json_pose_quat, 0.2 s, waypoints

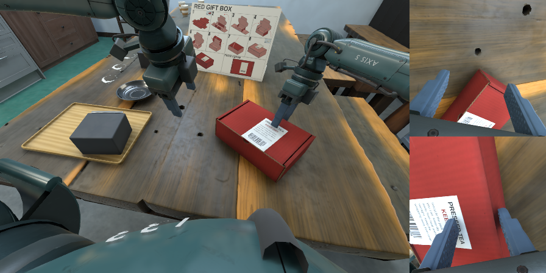R 540 -70 78, -27 17 -95, 82 -48 -31, 51. L 411 178 189, 35 -2 -94, 94 -7 35, 70. Base. Head 18 47. Camera 104 25 417, 65 21 -73, 31 -95 0
{"right": {"position": [0.540, -0.070, 0.078], "rotation": [0.139, -0.857, -0.490, 0.075], "gripper": 0.051}, "left": {"position": [0.411, 0.178, 0.189], "rotation": [0.127, 0.721, 0.670, 0.122], "gripper": 0.070}, "base": [0.000, 0.000, 0.000], "head": [0.319, 0.816]}

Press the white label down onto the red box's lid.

{"right": {"position": [0.542, -0.072, 0.070], "rotation": [0.140, -0.857, -0.489, 0.079], "gripper": 0.049}}
